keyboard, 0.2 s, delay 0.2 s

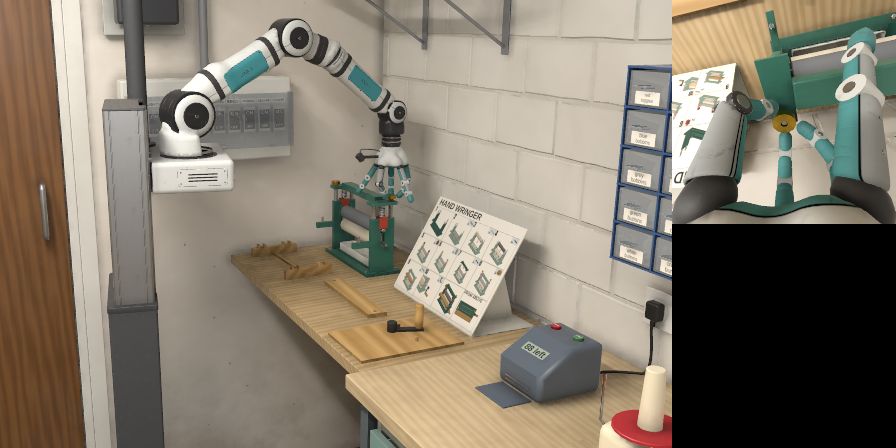R 170 505 2362, 1 100 0, 65 -1 76, 35, tips 0 -24 145, 98 -32 141, 14 21 145, -14 23 146, -99 -32 140. Base. Camera 1598, 0 25 97, 100 -1 0

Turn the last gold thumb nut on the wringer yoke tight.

> f1 q18 x5 thumb 0 1 0
